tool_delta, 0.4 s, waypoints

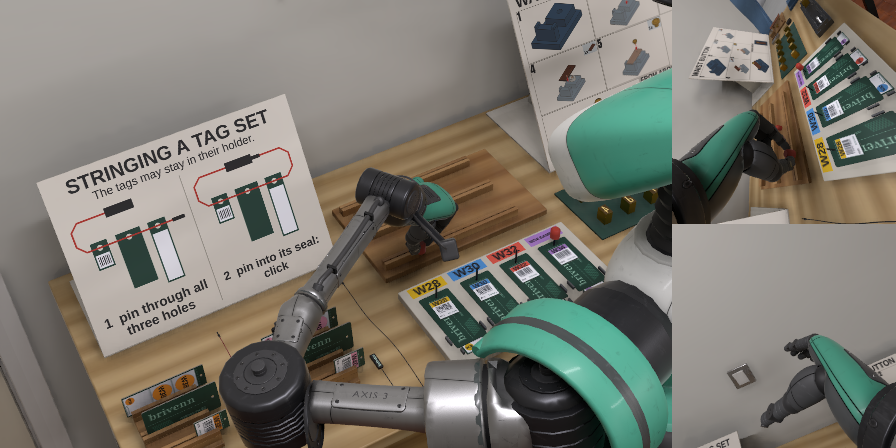R 186 671 1222, -92 34 21, 10 -31 94, 96, tips 15 -12 123, 21 106 124, 4 106 125, -13 107 122, -28 104 102. L 56 1058 1068, -19 96 21, -73 0 -68, 4, tips 15 -33 124, 16 -58 125, 7 -45 63, -10 -41 57, -22 -41 51. Camera 1995, -5 69 73, 100 7 0

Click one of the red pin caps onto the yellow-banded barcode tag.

R500500500500500500500 L548517500500501500497t501491497i501509497m500500500r499499499l500500500
